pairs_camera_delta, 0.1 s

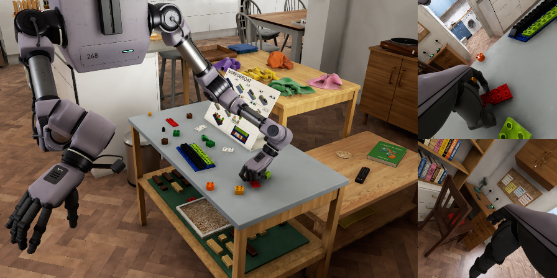R -315 190 772, -22 94 27, -41 16 -90, 96, tips 15 -12 123, 26 105 124, 5 106 125, -16 106 122, -40 102 103. L 176 171 1543, -1 89 46, 92 -18 35, 15, tips 15 -25 108, 23 -65 109, 5 -44 66, -12 -41 59, -27 -39 53. Base. Camera 869, 1 -89 -46

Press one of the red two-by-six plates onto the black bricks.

R: position x=+0 y=+0 z=+0 thumb thumb_x=+0 thumb_y=+0 thumb_z=+0 index index_x=+0 index_y=+0 index_z=+0 | L: position x=-21 y=-17 z=-14 rotation rx=+0.0 ry=+2.9 rz=+2.1 grip=-15 thumb thumb_x=+1 thumb_y=-3 thumb_z=-1 index index_x=+0 index_y=+3 index_z=-2 middle middle_x=+0 middle_y=-1 middle_z=-1 ring ring_x=+0 ring_y=-1 ring_z=-1 little little_x=+0 little_y=+0 little_z=-1
